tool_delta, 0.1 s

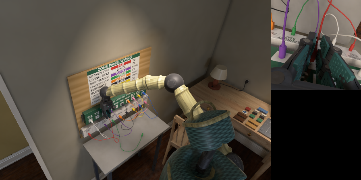R -168 1063 993, -1 100 1, -76 0 -65, 12. Camera 1332, 3 63 78, 100 -5 0

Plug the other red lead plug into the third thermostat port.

R496500500500500500488
